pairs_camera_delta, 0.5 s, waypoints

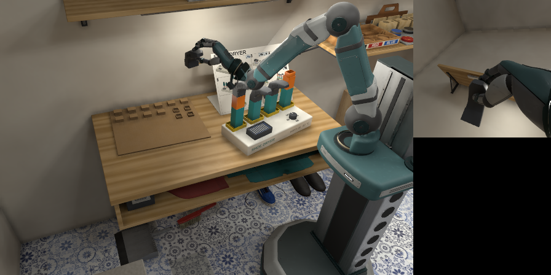R -34 -315 1256, -91 -5 42, -15 -89 -43, 20, tips 15 29 124, 25 64 125, 6 65 125. Base. Camera 1751, 1 -78 -62

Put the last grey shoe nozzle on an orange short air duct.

position x=+1 y=-10 z=-2 rotation rx=-0.9 ry=-1.5 rz=+1.4 grip=-15 thumb thumb_x=+3 thumb_y=+30 thumb_z=-12 index index_x=-4 index_y=-16 index_z=-5 middle middle_x=-1 middle_y=-15 middle_z=-6 | base forward=+0 left=+0 turn_left=+0.0
